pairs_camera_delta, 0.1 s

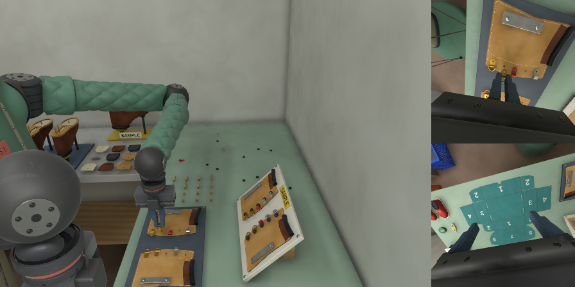R -166 237 412, 4 90 43, 1 -43 90, 110. L -170 240 1021, 5 90 43, 100 -4 -3, 9. Base. Camera 707, -4 -90 -43

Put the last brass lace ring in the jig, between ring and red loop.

R: position x=+0 y=+0 z=+0 rotation rx=-0.1 ry=+0.0 rz=+0.0 | L: position x=-1 y=+0 z=+2 grip=-8 | base forward=+0 left=+0 turn_left=+0.0
